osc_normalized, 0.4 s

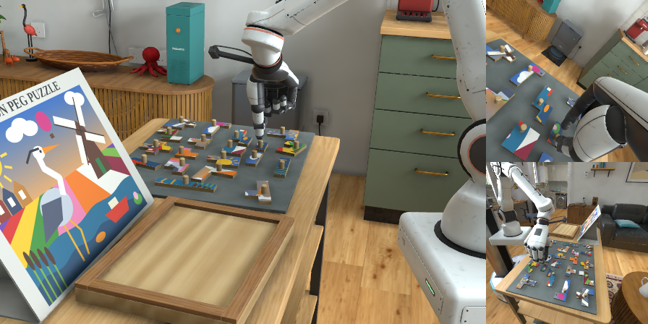R 440 -447 825, 0 0 -100, -25 -97 0, 3, tips 22 48 177, 23 84 178, 9 62 106, -14 57 94, -30 55 85. Base. Camera 555 983 1301, -5 -93 -37, -100 4 3

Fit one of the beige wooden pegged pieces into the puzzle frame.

[-0.009, 0.001, -0.062, 0.000, 0.000, 0.000, 0.95, 0.000, 0.000, 0.000, 0.000, 0.000, 0.000, 0.000, 0.000, 0.000, 0.000, 0.000, 0.000, 0.000, 0.000, 0.000, 0.000, 0.000, 0.000]
